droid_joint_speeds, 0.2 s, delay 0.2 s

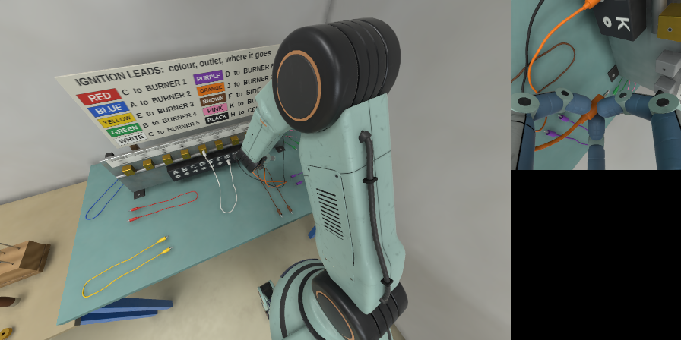R joints -8 23 126 75 -31 -15, 510 -47 977, 54 -41 -73, 32 -71 63, 9, tips 0 -14 132, 9 5 130, -11 7 132. Torso joints 301. Base. Camera 40 181 1547, 57 -24 -78, -38 -92 0

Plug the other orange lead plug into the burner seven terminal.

[-0.14, 0.26, -0.48, 0.03, -0.01, -0.08, 1.00, 0.000, 0.000, 0.000, -0.005, -0.005, -0.003, 0.000, 0.000, 0.000, 0.000, 0.000, 0.000, 0.00]
